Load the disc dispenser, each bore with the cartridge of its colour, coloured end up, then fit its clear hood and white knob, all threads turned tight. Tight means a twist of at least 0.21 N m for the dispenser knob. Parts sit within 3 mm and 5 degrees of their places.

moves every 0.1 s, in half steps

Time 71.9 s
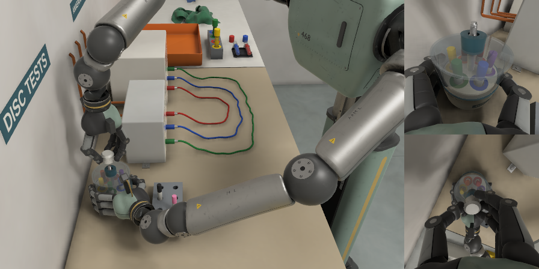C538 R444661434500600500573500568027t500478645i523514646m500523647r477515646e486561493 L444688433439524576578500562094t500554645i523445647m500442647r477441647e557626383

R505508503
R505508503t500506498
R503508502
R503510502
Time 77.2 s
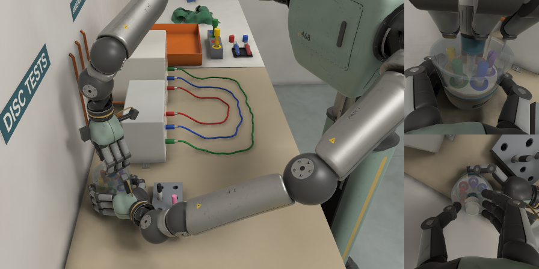C538 R445667435500600500571500429040t500471645i523527646m500528646r477527647e485565493 L444688433439524576578500562094t500554645i523445647m500442647r477441647e557626383

R502498504500394500500e501512494
R502498501500392500500e502508492
R503498502501392503500e503506490
R503498502501394503500e503508490
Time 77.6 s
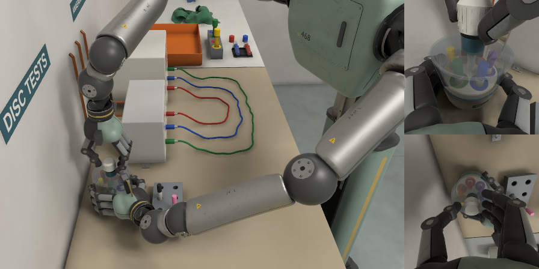C538 R445667434500600500599500512039t500471645i523527646m500528646r477527646e485565493 L444688432439524576578500562094t500554645i523445647m500442647r477441647e557626383

R503498502502392501500t500503499i500499500m500498500r500499500e503508490
R502500501502392501500t500506499i500496500m500495500r500495500e505508487
R502498501502398501500t500505500
R502498501500438500500t500505500i500496500m500495500r500495500e505508487
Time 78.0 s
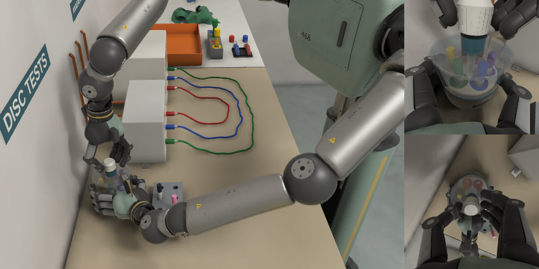C538 R445667434500600500562500578032t500474645i523524646m500524646r477524646e486565493 L444688433439524576578500562094t500554645i523445647m500442647r477441647e557626383

R503496499500476500500t500499500i500496500m500495500r500495500
Rt500499500i500496500m500495500r500495500
Ri500496500m500501500
R503498502500508500500t500505499i500501500m500499499r500500499
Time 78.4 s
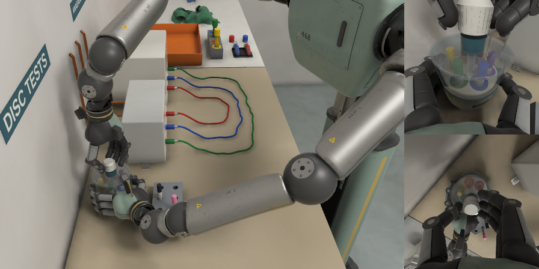C538 R445667434500600500554500584030t500474645i523520646m500522647r477519646e486565492 L444688432439524576578500562094t500554645i523445647m500442647r477441647e557626383

R502498501498546499500t500507499i500501500m500498499
R502500501497586501500i500501500r500501500
R502498504498604499500i500499500m500495499
R501498505498606499500t500503499r500499500
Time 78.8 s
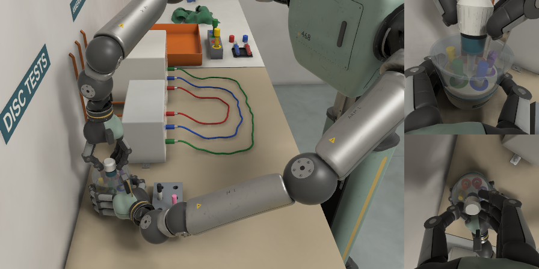C538 R445667434500600500589500546028t500478645i523521646m500523647r477520646e485569494 L444688433439524576578500562094t500554645i523445647m500442647r477441647e557626383

R501498505500610500500m500494499
R503498506500610500500e501516494
R504500505498606499500t500504499i500499500r500499500e507504492
R502498504498606499500t500502499e501502494
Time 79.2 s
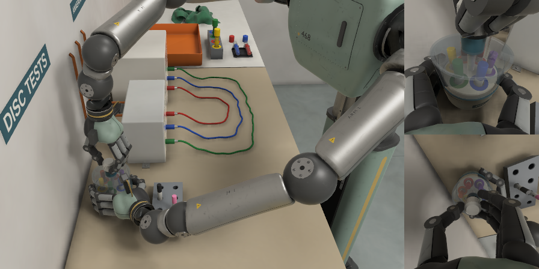C538 R445667434500600500595500468028t500478644i523520646m500524647r477519646e484572495 L444688433440524576578500562094t500554645i523445647m500442647r477441647e556626383

R504498505498610499500t500503499m500492498e503504495
R503500506498610499500t500504499r500499500e503502495
R503500506500610500500t500505498i500499499m500491497r500498499e503502490 Le495500509
R503500506500608500500t500506498i500498499m500490497e502504492
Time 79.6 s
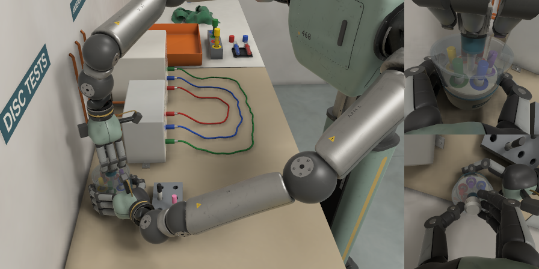C538 R445667435499600500542500409027t500479644i523519646m500524647r477518646e484571495 L444687432440524576578500562094t500554645i523445647m500442647r477441647e556625384

R505500503498608499500t500507498i500498499r500498499e504508493
R502498504498610499500e505504491
R504498505498608499500i500498500m500488497r500498500e504504493
R504498505498608499500e503506495
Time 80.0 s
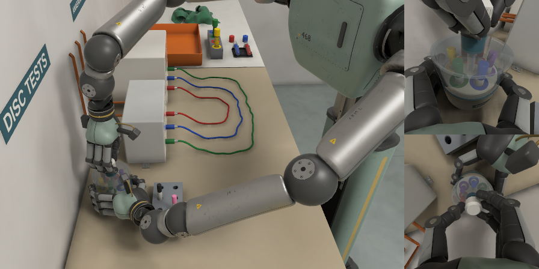C538 R446667434499600500463500407027t500480644i523517645m500524647r477516645e484571495 L444687432440524576578500562094t500554645i523445647m500442647r477441647e556626383

R504500505498610499500e504506493
R502500504500608500500i500499500m500487497r500499500e504508489
R502500504500610500500t500506498e503506490
R502500504498602499500t500505499m500490498
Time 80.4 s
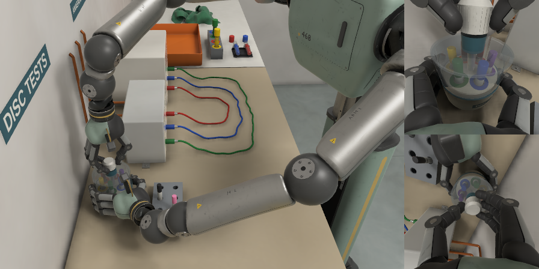C538 R446667434499600500407499464026t500480644i523516645m500524647r477514645e484572495 L444687432440524576578500562094t500554645i523445647m500442647r477441647e557626383

R500500504498562499500t500502500m500497499
R499500506501514498500t500499500i500501500m500501500r500501500
R499500506502458501500
R500498504502414501500i500502500m500501500r500502500
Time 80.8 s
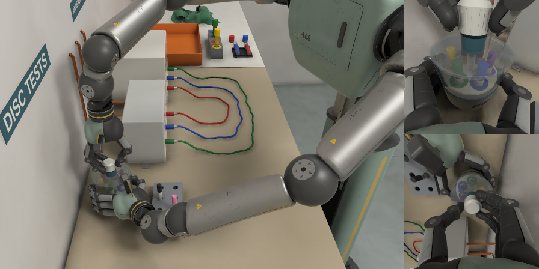C538 R445668434500600500403500476029t500478644i523516645m500525647r477515645e484573495 L444688432439524576578500562094t500554645i523445647m500442647r477441647e557626383

R501496503502396501500t500500499i500502500m500502500r500502500e509478484
R503496499500392500500t500498499i500504500m500504499r500504500
R504496500500390500500t500493500i500508501m500505500r500509501
R503498502502392501500t500492501i500508501m500503500r500509501
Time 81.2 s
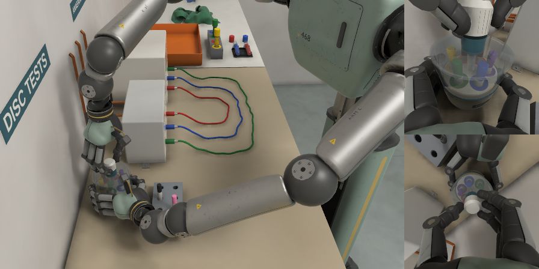C538 R445667434500600500449500414035t500476644i523520646m500528647r477519645e485568494 L444688432439524576578500562094t500554645i523445647m500442647r477441647e557626383

R502498504501394503500t500495501i500507501m500501500r500507501 Li500510500
R502498504499394502500m500498500r500504501e503496495
R505498503502394501500r500503501e502508492
R503500502502392501500
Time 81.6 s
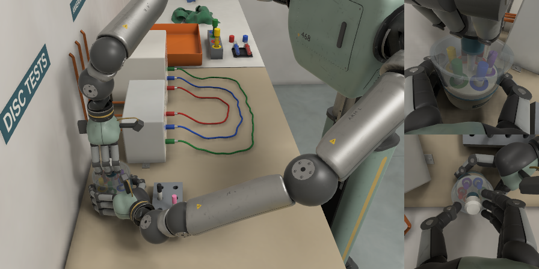C538 R445667435500600500516500401040t500471645i523527646m500529647r477526646e485565494 L444688433439524576578500562094t500554645i523445647m500442647r477441647e557626383

R503498502502390501500e503506490
R503498502502394501500e502510492
R503498502502394501500e502510492
R503498502502392501500e503508490
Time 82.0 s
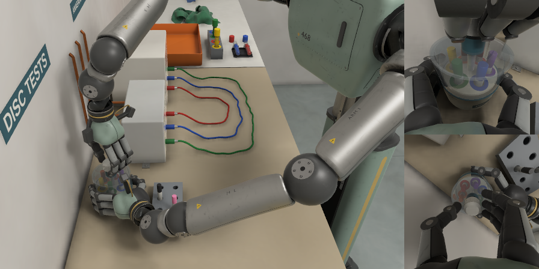C538 R445667434499600500588500452039t500471645i523527646m500528647r477527647e485565493 L444688433439524576578500562094t500554645i523445646m500442647r477441647e557626383

R503498502502394501500e502508492
R503500502502394501500
R503498502500392500500e504506489
R502496501500394500500t500501500i500499500m500498500r500498500e502512492
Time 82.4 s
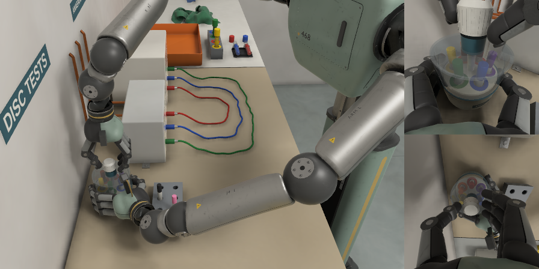C538 R445667434500600500598500521039t500471645i523527646m500528647r477527647e485565493 L444688433439524576578500562094t500554645i523445646m500442647r477441647e556626383

R501498503502394501500t500505500i500495500m500494500r500495500e502512492
R502498501501400503500r500495500
R503498499500438500500t500505500i500495500m500494500r500495500e504508489
R503498499500478500500t500505500i500495500m500495500r500495500
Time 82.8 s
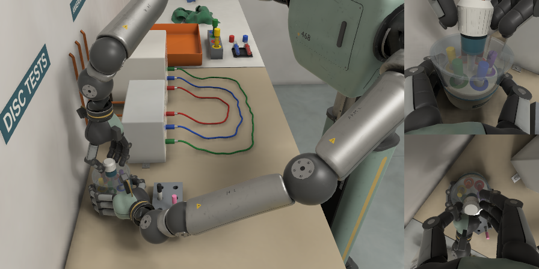C538 R445667434500600500557500582030t500475645i523522646m500522647r477522647e486565493 L444688433439524576578500562094t500554645i523445646m500442647r477441647e557626383

Rt500501500i500501500m500499500r500499500
Rt500504499i500499500m500497499r500499500
R503500502500506500500t500508497i500498499m500494498r500497499
R503500502500544500500t500510496i500496498m500493497r500496498
